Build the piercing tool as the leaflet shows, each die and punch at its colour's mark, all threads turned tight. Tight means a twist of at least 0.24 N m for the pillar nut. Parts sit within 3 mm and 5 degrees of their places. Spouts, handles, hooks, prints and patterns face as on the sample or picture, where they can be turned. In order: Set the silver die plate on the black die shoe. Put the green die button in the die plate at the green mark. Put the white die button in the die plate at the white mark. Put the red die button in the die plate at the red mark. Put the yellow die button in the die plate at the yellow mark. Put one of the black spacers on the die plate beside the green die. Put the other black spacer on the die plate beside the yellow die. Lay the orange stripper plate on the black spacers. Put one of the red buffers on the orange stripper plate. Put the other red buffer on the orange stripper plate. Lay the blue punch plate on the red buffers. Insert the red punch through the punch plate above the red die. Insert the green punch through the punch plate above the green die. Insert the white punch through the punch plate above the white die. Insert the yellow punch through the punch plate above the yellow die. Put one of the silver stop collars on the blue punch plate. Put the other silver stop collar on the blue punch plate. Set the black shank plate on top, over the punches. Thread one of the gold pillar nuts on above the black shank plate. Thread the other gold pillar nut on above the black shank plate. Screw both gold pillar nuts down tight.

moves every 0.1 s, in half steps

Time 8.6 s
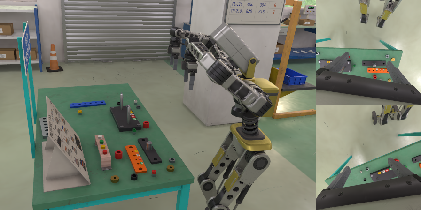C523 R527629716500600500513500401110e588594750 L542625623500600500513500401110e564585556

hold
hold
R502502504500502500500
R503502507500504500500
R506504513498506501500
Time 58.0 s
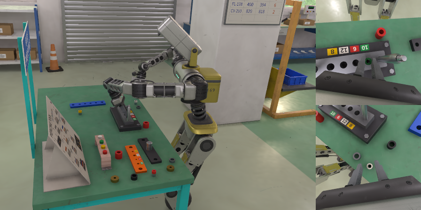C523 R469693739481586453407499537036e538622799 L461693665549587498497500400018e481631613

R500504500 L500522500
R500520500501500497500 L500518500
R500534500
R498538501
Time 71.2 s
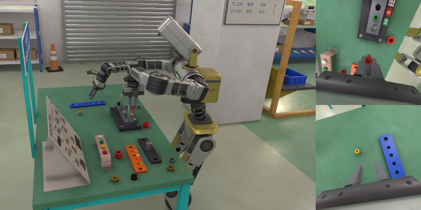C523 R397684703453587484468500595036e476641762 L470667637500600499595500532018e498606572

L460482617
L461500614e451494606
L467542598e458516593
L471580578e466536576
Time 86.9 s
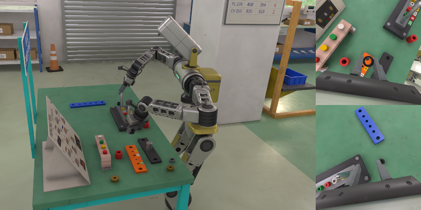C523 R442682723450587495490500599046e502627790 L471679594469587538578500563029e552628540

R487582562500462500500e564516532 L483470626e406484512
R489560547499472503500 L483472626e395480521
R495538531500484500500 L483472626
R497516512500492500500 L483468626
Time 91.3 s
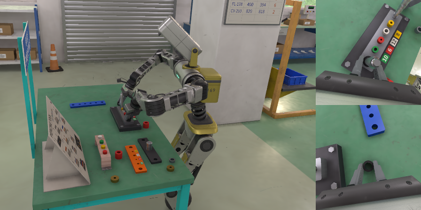C523 R440705734452586484467500594029e510632794 L463694656468586540578500563028e499632566

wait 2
L500512500
L500504500
L500500500
L500500500498500496512
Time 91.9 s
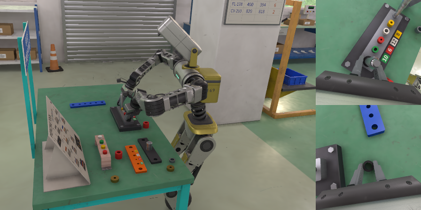C523 R440706734453587484467500594029e510632794 L463694656469587539578500563028e499632566

L500500500499500498500
hold
hold
R500498500 L500498500
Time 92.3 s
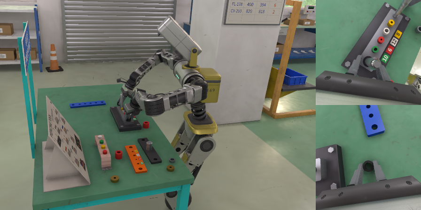C523 R440706734453587484467500594029e510632794 L463694656469587539578499563040e499632567

R501486497 L500484500
R501468493500498500500 L500462500
R505442478500490500500 L500428500
R507422459500482500500 L499402498
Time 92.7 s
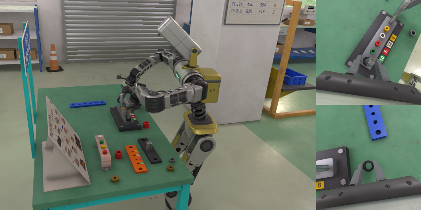C523 R441696730454587481463500593029e511630794 L463683656469587539578499563040e499628566

R511410444500474500500 L504396485497502499500e515438489
R515406433500470500500 L508414465494504496532
R515406429500468500500 L515466429489510492500
R515410429500468500500 L521518395486514489500
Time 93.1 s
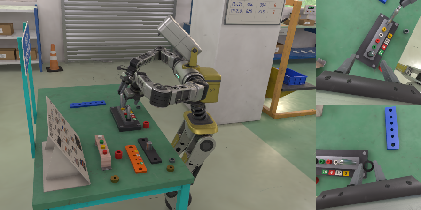C523 R443679718458587473446500584029e507627792 L464669648473589536580500560072e505618561

R515424424500466500500e461468479 L524544378483514488500
R517444425500466500500 L524546378483514488500e572518450
R514470440500472500500 L524544378481516487500e571512455
R509492458497480499500 L524544378481516489500e566510466
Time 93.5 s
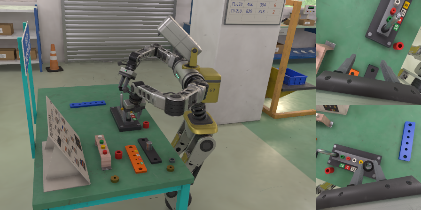C523 R447666702466587464426499567029e499620787 L470680618486596525587500549072e521622549

R503502479 L524546378480514490500
L524542378480514490500
L524542378480514490500
L522542379480514492500
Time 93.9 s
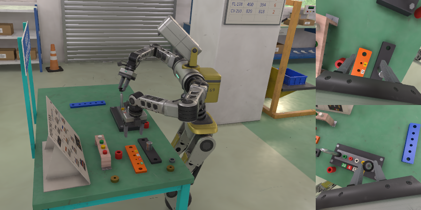C523 R447666701467586462425500566029e497620786 L475689592495599513592499540072e534625543

L521542381480514492500
L519540391481514493500
L515532420485510496500
L510522451490506498500
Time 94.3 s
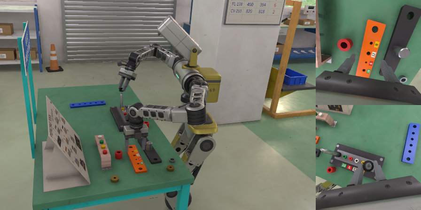C523 R447666701467586462425500566029e497620786 L479697572500600501595500532072e543628541

L505510478
hold
L497500499
hold
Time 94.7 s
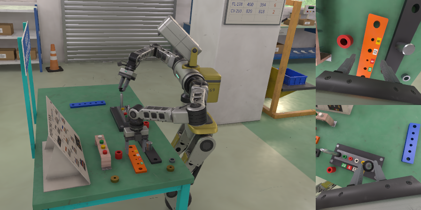C523 R447667701467586462425500566029e497620786 L479697570500600500595500532072e544628541

hold
hold
R502512499501500502500
R502522499
R500528500
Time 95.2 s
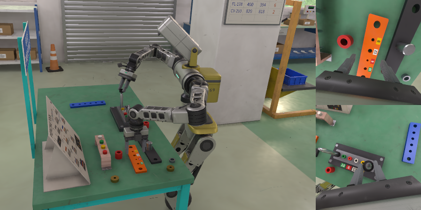C523 R447669701466586462425499566029e497621786 L479697570500600500595500532072e544628541

R501528502
R501532502
R500540500
R500554500
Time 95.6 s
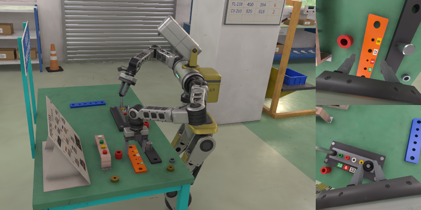C523 R447676701466586462425500566029e497623786 L479697570500600500595500532072e544628541

R500566500
R500572500
R500568500 L500502500
R500552500 L500510500
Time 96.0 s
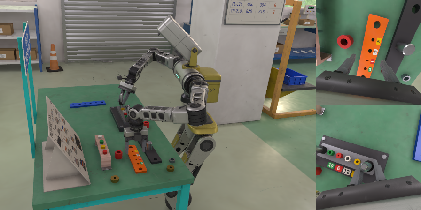C523 R447691701467586462425500566029e496629786 L479697570500600500595500532072e544628541

R502532499 L500520500500502500500
R502516499 L500532500
L500540500
R500502500502500499500 L500534500
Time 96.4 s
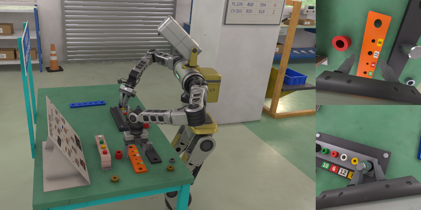C523 R447695701466586462425499566029e495630785 L479704570500600500595500531072e542629542

L500524500
L500512500
hold
L500500500
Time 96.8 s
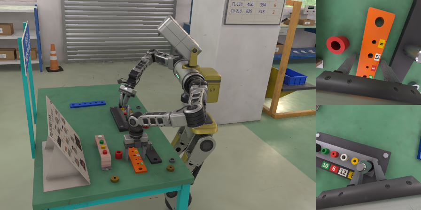C523 R447695701466586463425499566029e495630785 L479707570500600500595500531072e542630542

L500500500500500500460
L500500500500500500460
L500500500500500500460
L498500501498500501490
L500500500498500501490
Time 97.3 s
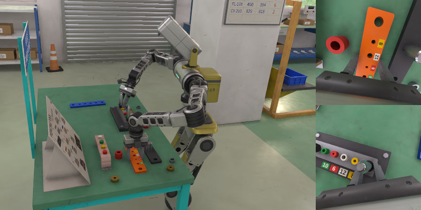C523 R447695701466586463425499566029e495630785 L479707570500600500595500531054e542630542

L500500500498500501490
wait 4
R500502500500500500512
hold
hold
hold
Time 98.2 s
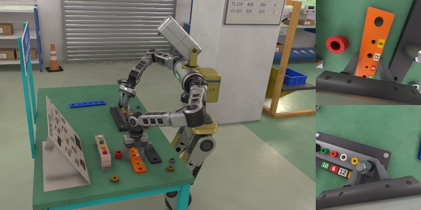C523 R447695701467586463425499566041e495630785 L479707570500600500595500531054e542630542

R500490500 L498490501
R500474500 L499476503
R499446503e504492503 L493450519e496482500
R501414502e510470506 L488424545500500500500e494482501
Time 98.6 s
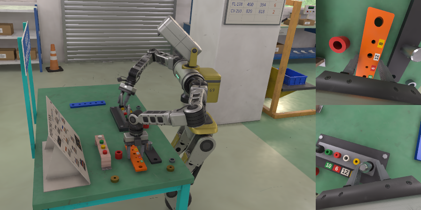C523 R447692701467587463425499566041e496629786 L479705571500600499595500531054e542629542

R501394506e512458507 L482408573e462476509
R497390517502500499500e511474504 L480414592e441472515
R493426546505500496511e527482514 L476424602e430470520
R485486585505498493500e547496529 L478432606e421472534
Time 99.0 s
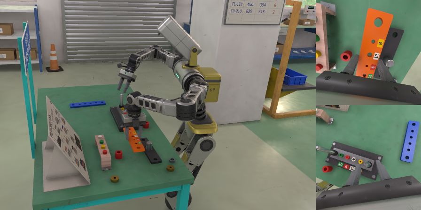C523 R447669705468588464425499566052e499622788 L474686590500600500595500531044e530624545

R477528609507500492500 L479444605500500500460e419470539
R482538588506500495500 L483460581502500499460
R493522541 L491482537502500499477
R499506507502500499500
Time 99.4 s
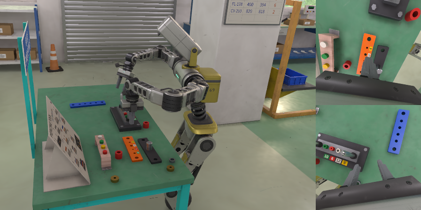C523 R443674722471590467424500565052e509625793 L471677606500600499595500531000e518619551

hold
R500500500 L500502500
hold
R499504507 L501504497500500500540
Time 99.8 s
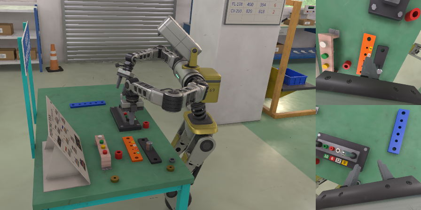C523 R443674722471590468425500566052e508625793 L471677606500600500595500531000e518619551

R495512522501500497500 L502512490500500500540
R492524548502500495500 L502528481500500500540
R484538578505500493500 L505550469500500500533
R483544590508500494500 L507566459
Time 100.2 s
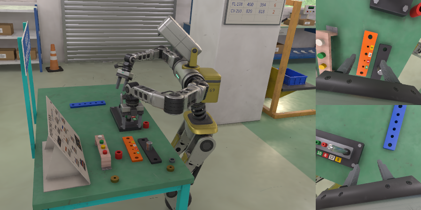C523 R441679732474592469424501565052e512626794 L472683602500600500595500531073e520622549

R486536573506500495500 L509572454
R493522546 L508564456
R497510521 L505546469
L503526483
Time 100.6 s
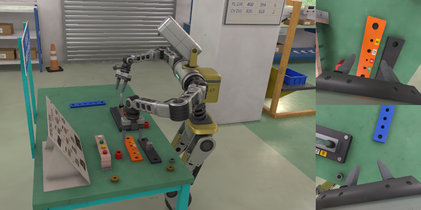C523 R440685743476593472424501565052e514627795 L473696593500600500595500531073e526627546

L501510493
hold
R499498498502500499500
hold
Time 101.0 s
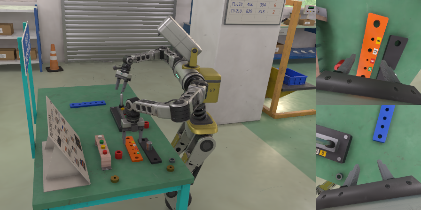C523 R440685743477593472424501565052e514627795 L474698592500600500595500531073e527628546

hold
hold
L499510503
L499522503
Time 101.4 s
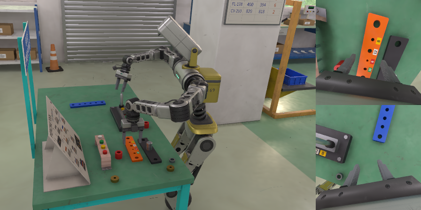C523 R439684743477593473424500566052e514627795 L473699593500600500595500531073e526628546

L500534500
L500538500
L501534502
L500524500
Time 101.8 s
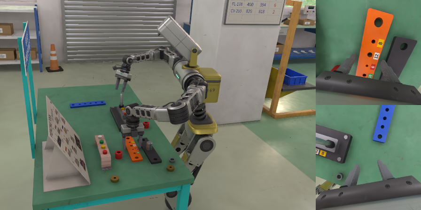C523 R439684743477593473424500566052e514627795 L474706593500600500595500531073e525630547

L500512500
hold
hold
L500500500500500500460
L500500500500500500460
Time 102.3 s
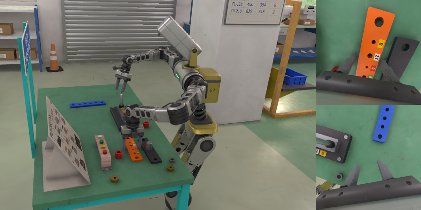C523 R439684743477593473424500566052e514627795 L473707593500600500595500531061e525631547

L500500500500500500460
L500500500500500500490
L500500500500500500490
L500500500500500500490
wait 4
L499482503e501486497
L498460510
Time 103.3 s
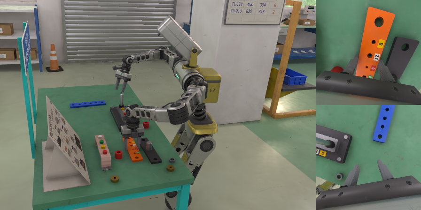C523 R439685743477593473424500566052e514627795 L474707593501600500595499531054e525630547

L489426536
L486398562
L481388580
L482392586
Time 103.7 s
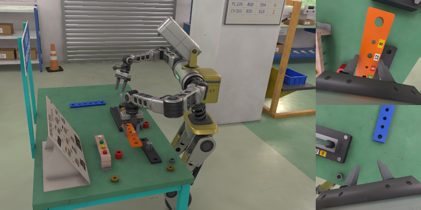C523 R439684743477593473424500566052e514628795 L471689604501600500595500531054e518624551

L481396589
L481402589501500502500e439450554
L479426601e433456568
L477456613e426468582
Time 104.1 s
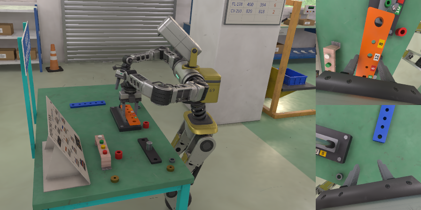C523 R439684743477593473424500566052e514627795 L467671621500600499595500531054e504615562

L473480624e426478595
L473490628e431486606
L474494630e440494611
L474494630501498502500e450496617
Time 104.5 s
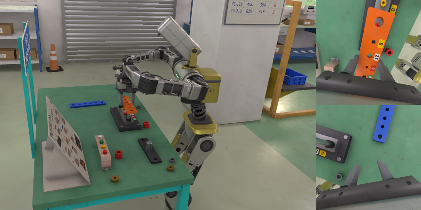C523 R439685743477593473424500566052e514627795 L461668651500600499595500531054e489612585

L474494626e461498618
L476496616e474500612
L482496586e486500587
L487496553e495500554
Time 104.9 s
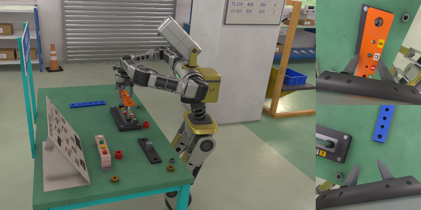C523 R439685743477593473424500566052e514627795 L456668676500600499595500532054e483612609

L492494521e498502523
Le500500504
L499494498
hold
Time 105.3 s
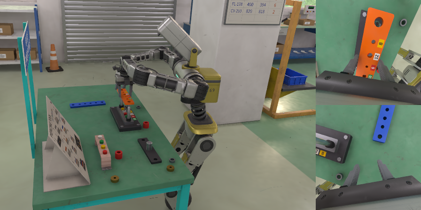C523 R439685743477593473424501566052e514627795 L456668679500600500595500532054e482612612

L500494500
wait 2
L502502499
L503512496499500498500
L501518497
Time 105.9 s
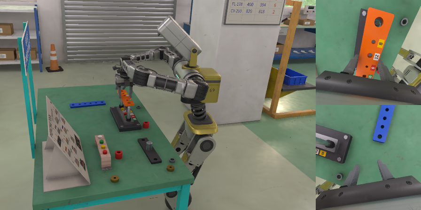C523 R439684743477593473424500566052e514627795 L456671678500600499595500532054e482613611

L499518498
L502520499
L503522501
L500536500500498500500
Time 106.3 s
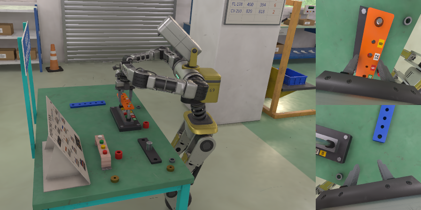C523 R439684743477593473424500566052e514627795 L456677678500600500595500532054e482616611

L500552500
L502558499
L502556499
L502540499500500500500
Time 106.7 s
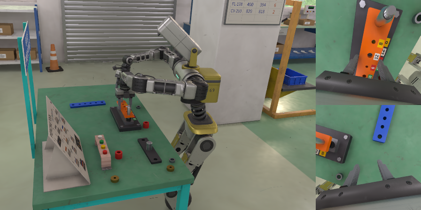C523 R439685743477593473424500566052e514627795 L456689678500600500595500533054e481623612

L500524500
L500506500
hold
hold
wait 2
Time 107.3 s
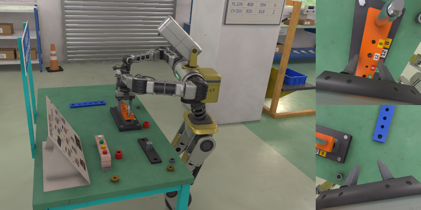C523 R439684743477593473424500566052e514627795 L456692678500600500594500533054e481625612

L502508499
L502512499
L502514499
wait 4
L502504499
L502496499
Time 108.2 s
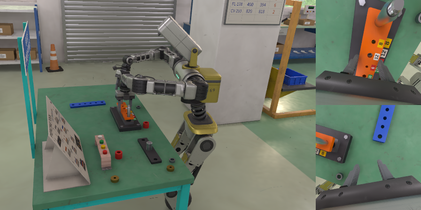C523 R440684743477593473424500566052e514627795 L456692678500600500594500533054e481625612

L502494499
L500500500500500500511
L500500500
hold
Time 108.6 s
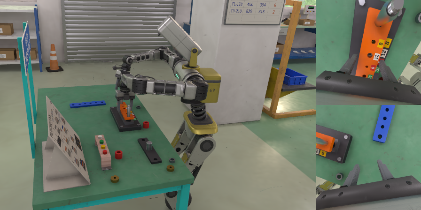C523 R440684743477593473424500566052e514627795 L456692678500600500595500533065e481625612

hold
L500498500
L500484500
R501502497 L499464494
R508502485 L501442471504498500500
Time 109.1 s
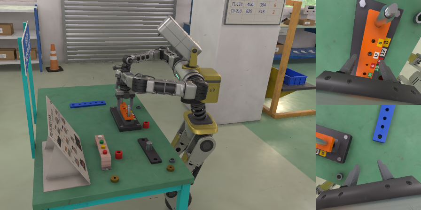C523 R439685743477593473424500566052e514627795 L456688678500600500594500533065e481623611

R520502468504500498500 L503426445508498503500
R535502439506500495500 L501418424511496504500
R550506414508500494500 L503424410511496504486e532460396
R558508399509500491500 L502448397513496505500e543476386
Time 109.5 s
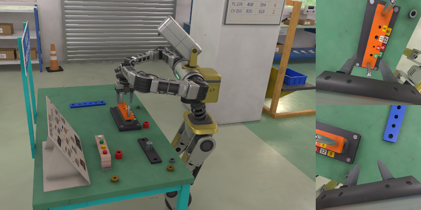C523 R447685731479595476424500566052e510627794 L456672663497600507594500535065e485615592

R563508395509500491500 L503474390515496504500
R562508393511500490500e419488452 L503504386515494504500
R562508393511502490500e410482437 L503524386514494507500
R562508393509502491500 L502534384514494507500e582534399
